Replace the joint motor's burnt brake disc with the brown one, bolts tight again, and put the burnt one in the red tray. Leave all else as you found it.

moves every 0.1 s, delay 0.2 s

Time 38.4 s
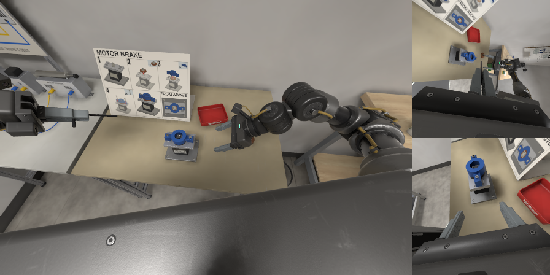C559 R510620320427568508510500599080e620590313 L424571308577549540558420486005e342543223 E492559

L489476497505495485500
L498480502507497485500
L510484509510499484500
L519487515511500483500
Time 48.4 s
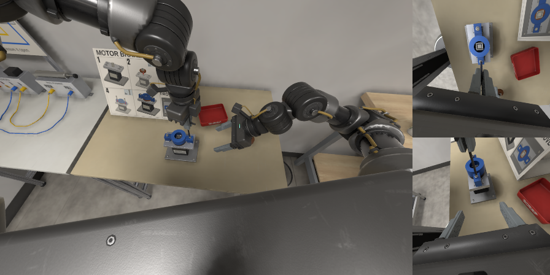C559 R510620320427568508510500599080e620590313 L485603323500600500550500586005e431506313 E492559

L499500500500561500500e504490495
L500500500500561499500
L500499500500560499500
L499500500500560500500e505491495
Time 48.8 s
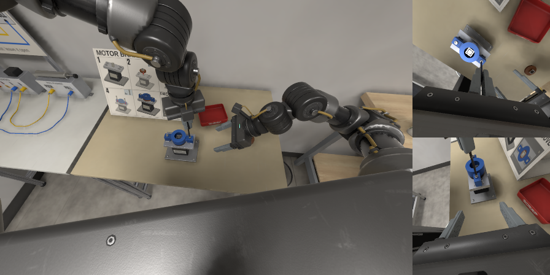C559 R510620320427568508510500599080e620590313 L485604323500600500597500523005e432503311 E492559

L499500500500560500500
L499500500500561500500
L500500500500560500500e505491495
L500500501500560500500
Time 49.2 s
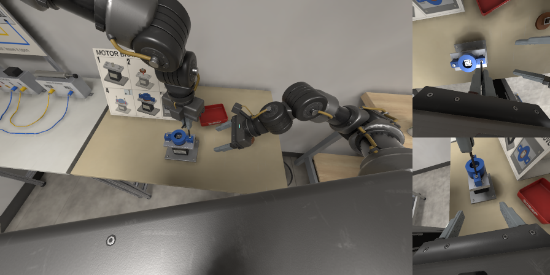C559 R510620320427568508510500599080e620590313 L485603323500600500584500445005e434500309 E492559

L500500501500560499500
L500500500500561499500e506492494
L499500500500561500500
L500500500500560500500
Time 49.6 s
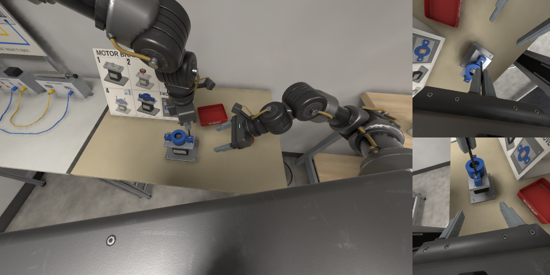C559 R510620320427568508510500599080e620590313 L485604323500600500519500402005e436497308 E492559

L500500500500560500500
L500499501500560500500e509491494
L500500501500557500500
L500500500500538500500
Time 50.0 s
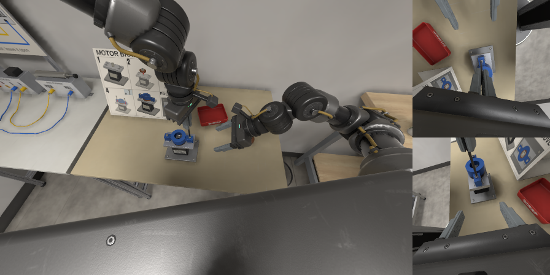C559 R510620320427568508510500599080e620590313 L485604323500600500442500419005e438494306 E492559

L500500499500517500500
hold
L500500500
hold
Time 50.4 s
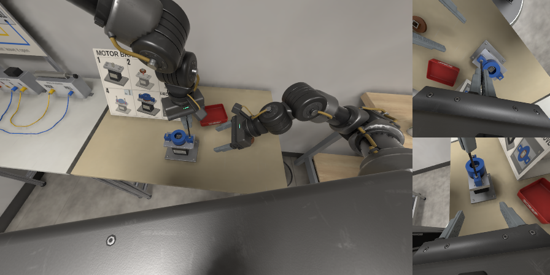C559 R510620320427568508510500599080e619590313 L485604323500600500408500461005e441492304 E492559

L500501500
L500503500
L500505500
L500505500
L500504500500488500500
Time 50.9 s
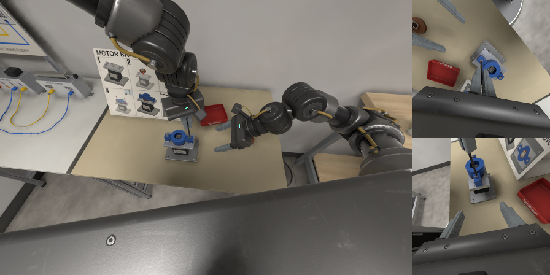C559 R510620320427568508510500599080e620590313 L485604323500600500408500461005e441492304 E492559

L499502500500466500500
L499501500500448500500e493506504
L499501500500439500500
L500501500500438500500
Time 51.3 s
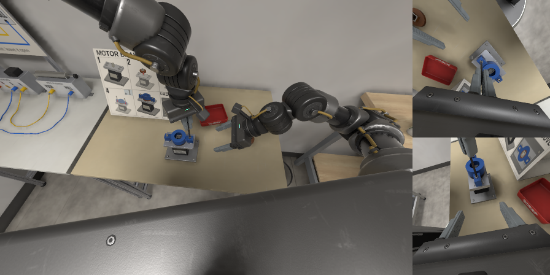C559 R510620320427568508510500599080e620590313 L485606323500600500416500445005e440494306 E492559

L500501500501438500500
L500501500501439500500e493508505
L500501500501439500500
L500501500500438500500
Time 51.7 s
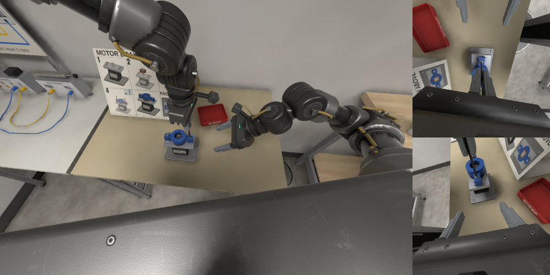C559 R510620320427568508510500599080e620590313 L485605323500600500483500401005e437497308 E492559

L500501500500438500500e494508505
L500501500500438500500
L501501500501439500500
L501501500501438500500
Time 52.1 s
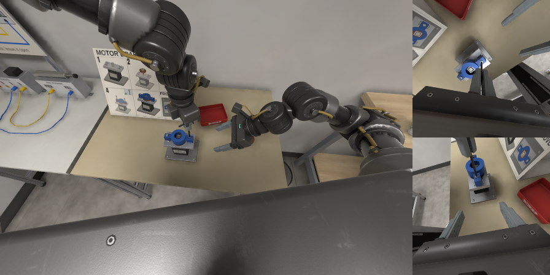C559 R510620320427568508510500599080e620590313 L485605323500600499561500421005e435500310 E492559

L501501501501438500500e496508505
L501501501500438500500
L500501501500439500500
L500501501500438500500e497509504
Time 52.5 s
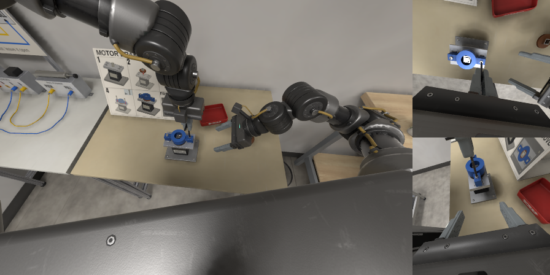C559 R510620320427568508510500599080e620590313 L485605323500600500600500491005e433504312 E492559

L500501501500438500500
L500501501500438500500
L500501501500438500500
L500501501500438500500e498507503
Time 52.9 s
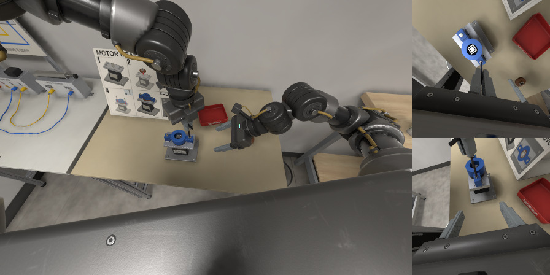C559 R510620320427568508510500599080e620590313 L485605323500600500574500567005e431507313 E492559

L500501501500438500500
L500501501500437501500
L500500501500438500500
L500500501500438500500
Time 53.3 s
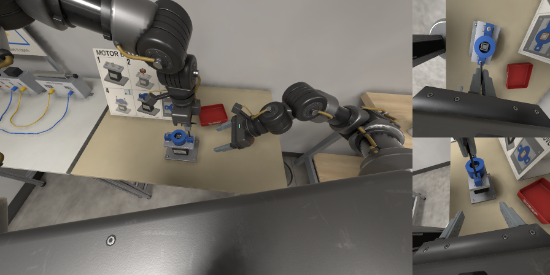C559 R510620320427568508510500599080e620590313 L485605323500600500501500600005e430510315 E492559

L500500501501439500500e497508503
L500500501501451500500
L500500501501472500500
hold
